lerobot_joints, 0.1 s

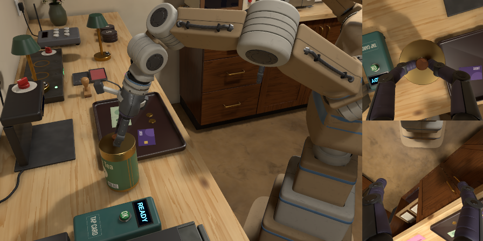R joints 131 -11 -89 88 -84 39 102, 284 16 172, 0 0 -100, 0 100 0, 126, tips 0 -74 146, 0 74 147. L joints -43 145 27 69 -59 26 -120, 530 514 155, 32 19 -93, 52 -86 0, 15, tips 0 15 145, 0 -16 145. Torso joints 472. Camera 130 963 622, 36 -73 -58, -90 -44 0
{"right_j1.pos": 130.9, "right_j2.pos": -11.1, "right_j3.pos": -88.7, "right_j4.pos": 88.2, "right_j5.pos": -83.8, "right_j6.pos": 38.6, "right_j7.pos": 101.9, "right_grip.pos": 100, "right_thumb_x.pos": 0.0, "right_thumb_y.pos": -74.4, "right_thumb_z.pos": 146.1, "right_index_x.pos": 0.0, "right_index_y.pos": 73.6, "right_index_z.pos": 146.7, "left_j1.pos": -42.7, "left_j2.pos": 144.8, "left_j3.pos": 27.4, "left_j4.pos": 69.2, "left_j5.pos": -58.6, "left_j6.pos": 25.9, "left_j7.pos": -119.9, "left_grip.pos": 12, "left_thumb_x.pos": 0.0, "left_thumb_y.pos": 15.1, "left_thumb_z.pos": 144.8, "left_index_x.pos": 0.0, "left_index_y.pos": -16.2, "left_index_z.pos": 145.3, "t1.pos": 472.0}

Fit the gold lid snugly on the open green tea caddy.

{"right_j1.pos": 130.9, "right_j2.pos": -11.0, "right_j3.pos": -88.6, "right_j4.pos": 88.4, "right_j5.pos": -83.8, "right_j6.pos": 38.5, "right_j7.pos": 102.1, "right_grip.pos": 100, "right_thumb_x.pos": 0.0, "right_thumb_y.pos": -74.4, "right_thumb_z.pos": 146.1, "right_index_x.pos": 0.0, "right_index_y.pos": 73.6, "right_index_z.pos": 146.8, "left_j1.pos": -42.5, "left_j2.pos": 144.9, "left_j3.pos": 27.4, "left_j4.pos": 69.3, "left_j5.pos": -58.7, "left_j6.pos": 25.8, "left_j7.pos": -119.9, "left_grip.pos": 0, "left_thumb_x.pos": 0.0, "left_thumb_y.pos": -4.9, "left_thumb_z.pos": 135.8, "left_index_x.pos": 0.0, "left_index_y.pos": 12.7, "left_index_z.pos": 131.3, "t1.pos": 472.2}
